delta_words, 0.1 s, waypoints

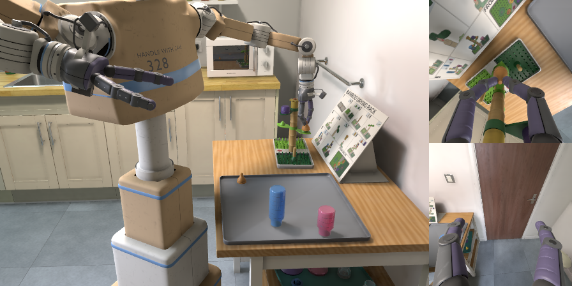R -96 154 597, 95 29 -7, -7 -1 -100, 126, tips 0 -74 146, 0 74 147. L 372 535 1513, 6 100 1, -67 5 -74, 6, tips 0 11 146, 0 -12 147. Base. Camera 713, -1 38 92, 100 2 0

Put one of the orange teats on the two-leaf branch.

R right 0 tipaway 0 L right 0 close 6t500499500i500503499 B500501500
